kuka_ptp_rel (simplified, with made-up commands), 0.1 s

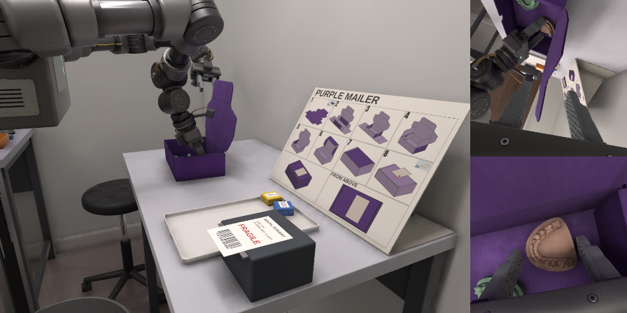R joints 100 -8 -123 104 -64 -20 25, 501 -7 34, 41 -2 -91, -7 -100 -1, 70. L joints 97 41 -96 76 -55 53 55, 590 190 241, -15 -81 -57, 98 -7 -17, 44. Torso joints 700. Base. Camera 221 -893 330, 39 87 -29, 92 -40 0

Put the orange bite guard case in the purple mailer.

R: PTP_REL {A1 1.91, A2 0.59, A3 1.47, A4 1.82, A5 -1.10, A6 1.38, A7 1.04}
R: GRIP(90.7)
L: PTP_REL {A1 0.00, A2 -0.02, A3 -0.03, A4 -0.06, A5 0.00, A6 0.04, A7 -0.03}
